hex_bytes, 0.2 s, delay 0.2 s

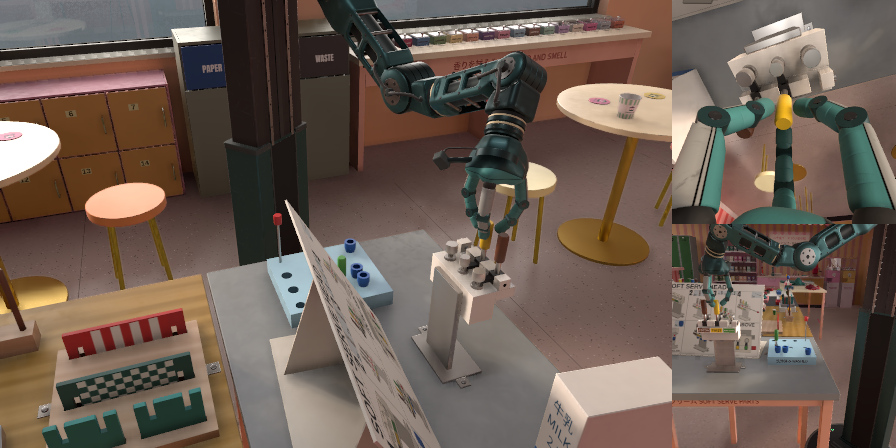R 254 466 770, 0 100 -2, 46 2 89, 24, tips 0 -20 153, 17 10 152, -18 11 153. Base. Camera 750, 0 52 86, 100 0 0

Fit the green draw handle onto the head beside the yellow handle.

8097FE78E800800800CCD8007EE8008108058007F480A800800800800
